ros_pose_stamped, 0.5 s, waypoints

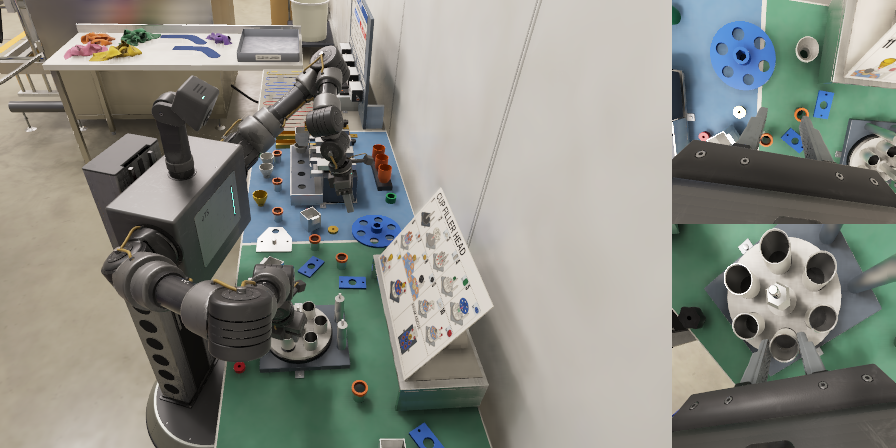R 361 -135 888, 1 26 -97, 100 -4 0, 37. L 414 301 1017, 25 5 -97, 21 -98 0, 46. Base. Camera 648 -809 1869, -19 75 -64, 96 27 3
right_pose: {position: {x: 0.3610, y: -0.1351, z: 0.8882}, orientation: {x: -0.714, y: -0.688, z: -0.094, w: 0.092}}
right_gripper: {position: 0.0372}
left_pose: {position: {x: 0.4141, y: 0.3014, z: 1.0171}, orientation: {x: -0.986, y: -0.107, z: -0.128, w: 0.012}}
left_gripper: {position: 0.0458}
base: {forward: 0.0000, left: 0.0000, turn_left: 0.000}

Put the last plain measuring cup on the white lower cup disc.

right_pose: {position: {x: 0.3604, y: -0.1360, z: 0.8829}, orientation: {x: -0.716, y: -0.685, z: -0.095, w: 0.094}}
right_gripper: {position: 0.0272}
left_pose: {position: {x: 0.4140, y: 0.3005, z: 1.0166}, orientation: {x: -0.986, y: -0.107, z: -0.128, w: 0.012}}
